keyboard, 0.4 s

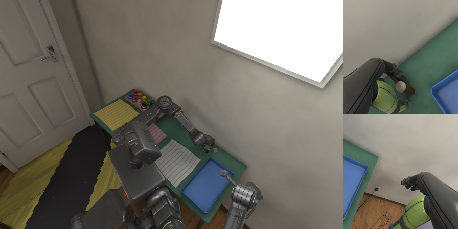R 346 822 307, 0 100 0, 83 0 56, 96, tips 15 -12 123, 21 106 124, 4 106 125, -13 107 122, -28 104 102. L 285 1032 691, 1 100 1, -72 1 -69, 35, tips 15 -21 124, 23 -72 126, 6 -72 125, -10 -40 66, -22 -39 59. Base. Camera 1076, 3 72 69, 100 -5 0

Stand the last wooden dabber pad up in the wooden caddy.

L> x13 thumb 0 -7 0 index 0 10 0 middle 0 8 0
